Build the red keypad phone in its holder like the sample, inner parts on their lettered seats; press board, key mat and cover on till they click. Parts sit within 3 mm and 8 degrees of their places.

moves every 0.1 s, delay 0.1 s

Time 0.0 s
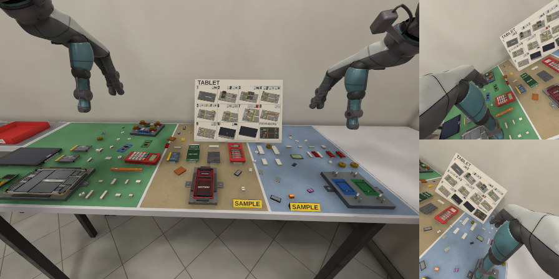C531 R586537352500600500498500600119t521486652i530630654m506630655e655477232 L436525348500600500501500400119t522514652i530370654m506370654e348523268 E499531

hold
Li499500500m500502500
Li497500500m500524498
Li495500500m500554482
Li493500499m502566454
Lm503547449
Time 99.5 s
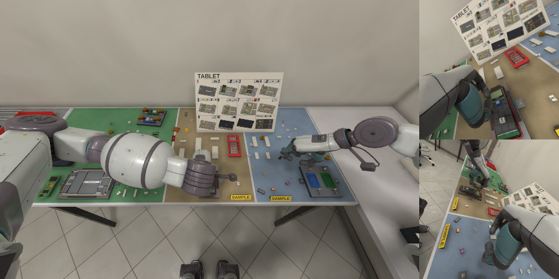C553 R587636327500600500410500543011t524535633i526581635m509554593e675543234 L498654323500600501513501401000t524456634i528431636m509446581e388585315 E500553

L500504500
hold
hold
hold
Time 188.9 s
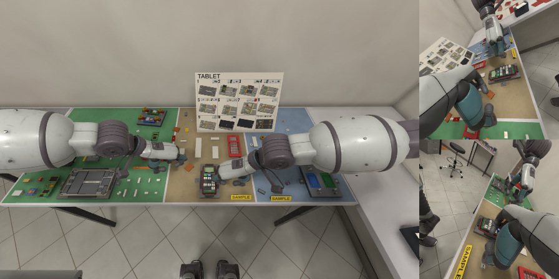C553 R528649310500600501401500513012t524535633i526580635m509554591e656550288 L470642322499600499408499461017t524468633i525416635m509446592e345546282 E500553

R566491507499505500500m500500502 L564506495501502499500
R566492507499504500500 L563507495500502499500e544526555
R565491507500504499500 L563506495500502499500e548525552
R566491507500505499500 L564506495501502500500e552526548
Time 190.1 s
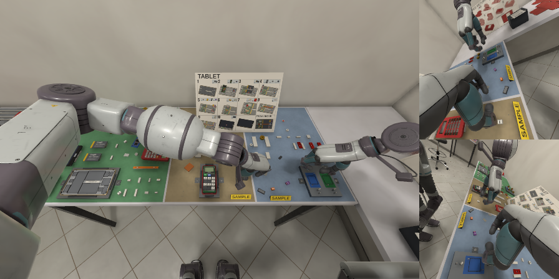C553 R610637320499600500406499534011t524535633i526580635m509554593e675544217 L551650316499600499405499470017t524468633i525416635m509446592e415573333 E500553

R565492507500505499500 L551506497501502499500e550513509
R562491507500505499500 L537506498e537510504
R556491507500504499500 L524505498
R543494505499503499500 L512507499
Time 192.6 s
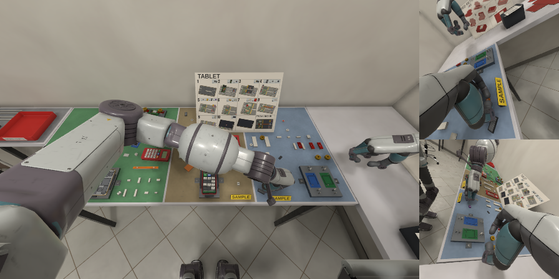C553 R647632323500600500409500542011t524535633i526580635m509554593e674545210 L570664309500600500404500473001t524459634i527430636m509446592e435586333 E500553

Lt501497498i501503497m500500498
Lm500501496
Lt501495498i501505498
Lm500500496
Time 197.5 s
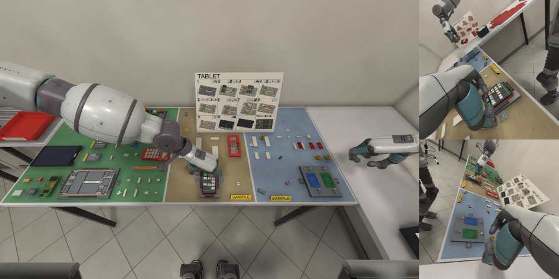C553 R647632323500600500409500543011t524535633i526580635m509554593e674545210 L496652320500600501401500516019t524471634i526416635m508446591e377534319 E500553

L467501492499522500500e469532473
L465500493499523500500e472531472
L456500491499529501500e473531470
L444501488499537501500
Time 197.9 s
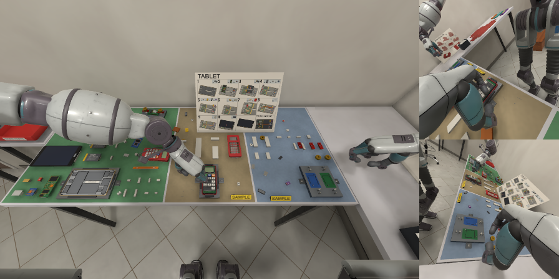C553 R647631323500600500409500542011t524535633i526580635m509554593e675545210 L481651316501600501413500550018t524469633i526415635m508446592e362548305 E500553

L437501486499542501500
L436500487499544501500e489494487
L436501487500544502500e492490491
L436500487500543502500e492489490
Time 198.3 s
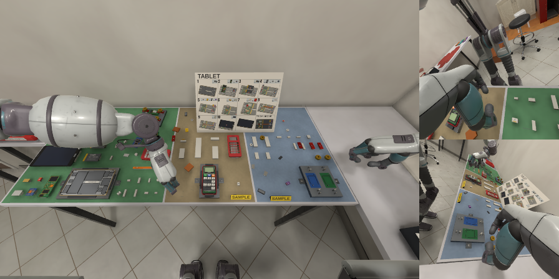C553 R647632323500600500409500542011t524535633i526580635m509554593e675545210 L455651311502600501456500590018t524469633i526415635m508446592e355547296 E500553

L436501485499543503500e490491488
L436500487500543503500e489490485
L440501488500541503500e488491483
L446500489500537503500e488492481
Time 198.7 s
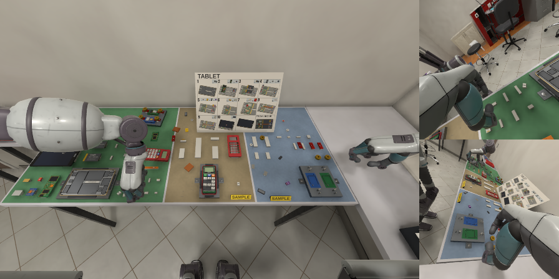C553 R647632323500600500409500542011t524535633i526580635m509554593e674545210 L432652306502600501508499600018t524469633i526415635m508446592e350544290 E500553

Re500503499 L459502491500528503500e490495484
L472504494500519503500
L484506497500511502500
L491506499500506502500e498507496
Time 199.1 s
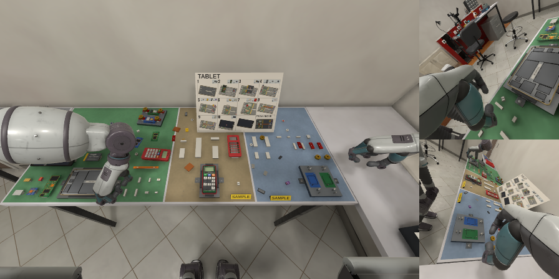C553 R647632324500600500409500542011t524535633i526580635m509554593e675546210 L415653302501600500548499588018t524469633i526415635m508446592e346543283 E500553

L496505500500503501500e499510497
L498504500e499509497
L499502500e499505498
hold
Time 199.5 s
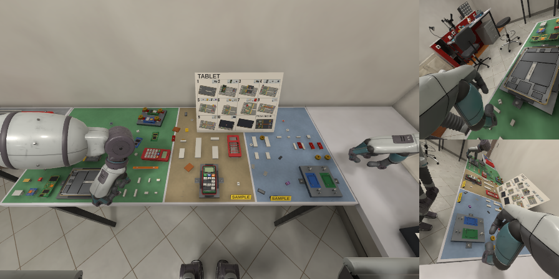C553 R647632323500600500409500542011t524535633i526580635m509554593e674545209 L412654302501600500553500585018t524469633i526415635m508446592e344545281 E500553

hold
hold
hold
hold
L496506503t500497500i500503500
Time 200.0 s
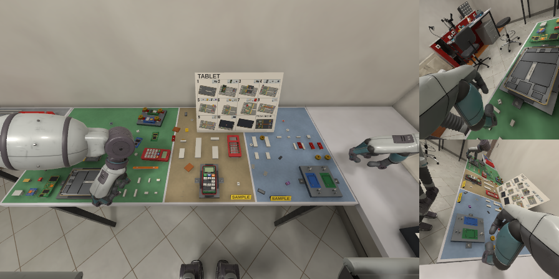C553 R647632323500600500409500543011t524535633i526580635m509554593e674545209 L412655301500600500553500585018t524469633i526415635m508446592e344546281 E500553

L492511506t500496500i500505500
L491516506500501500500
L492518505t500497500i500505500
L495516503i500505500
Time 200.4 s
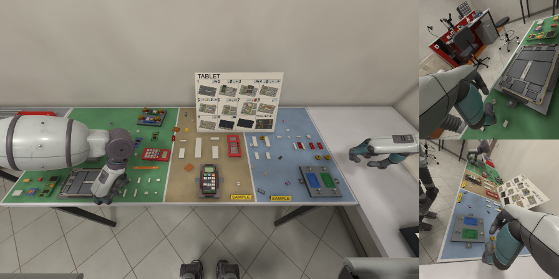C553 R647632323500600500409500542011t524535633i526580635m509554593e674545209 L409661304500600500554500584011t524465633i526420635m508446592e345548281 E500553

L498512501t500498500i501505500
L499508500t500498500i501505500
L500505500t500497500i501505500
L500502500t500497500i500505500
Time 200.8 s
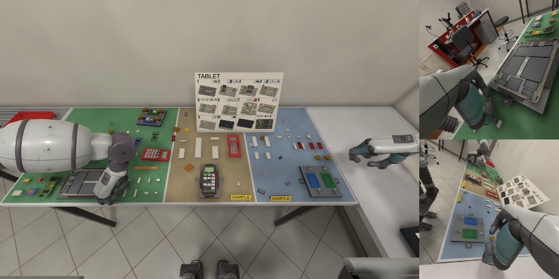C553 R647632323500600500409500542011t524535633i526580635m509554593e674545209 L408664304500600500554500584006t524462633i527426635m508446592e345549282 E500553

L500501500t500496500i500505500
Lt500496500i500505500
Lt500496500i501505500
Lt500499499i500501499
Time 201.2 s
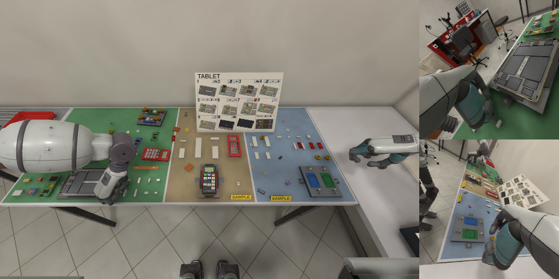C553 R647632323500600500409500542011t524535633i526580635m509554593e674545209 L408665304500600500554500584000t524459634i527430637m508446592e345549282 E500553

Lt501497498i501503497m500500497
Lm500500496
Lt501496499i501505498m500500496
L500498500m500500496
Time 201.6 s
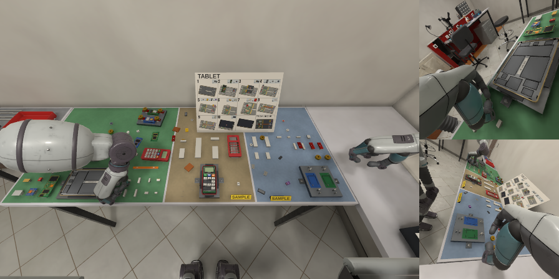C553 R647632323500600500409500542011t524535633i526580635m509554593e674545209 L408665304500600500554500584001t524459633i528430636m508446589e345549282 E500553

L500491500m500500496
L502481500t500495498m500500496
L511470502500503500500m500500496e501488503
L524466503500507500500e508487515
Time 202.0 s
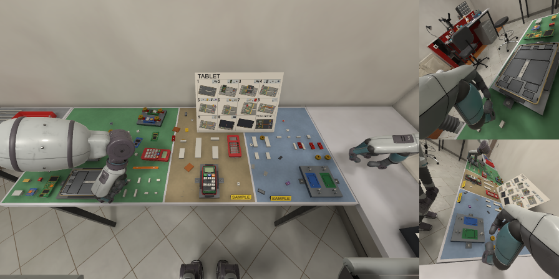C553 R647632323500600500409500542011t524535633i526580635m509554593e675545209 L410657304501600500555499584001t524459634i527431636m508446584e345547281 E500553

L542475506500512501500m500499497e523494537
L557489507499516501500e538503556
L565498508499518500500e550508565
L566500509499519500500e555510563
